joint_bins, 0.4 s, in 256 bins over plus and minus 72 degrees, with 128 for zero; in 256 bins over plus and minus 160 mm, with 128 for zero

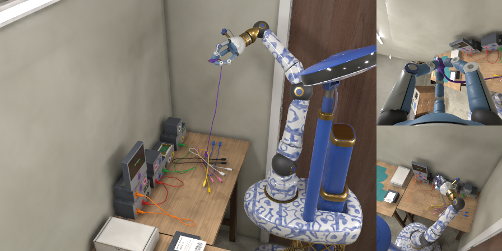R joints 127 23 109 58 36 88 130, 393 -114 1513, 73 59 -35, -27 -22 -94, 13, tips 0 -8 144, 15 10 145, -14 10 145. Torso joints 507. Base. Camera 140 1453 2189, 20 -82 -54, -98 -21 -4

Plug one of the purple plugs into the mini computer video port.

136 132 136 141 131 117 121 0 128 128 128 128 128 128 129 128 127 128 128 128 128
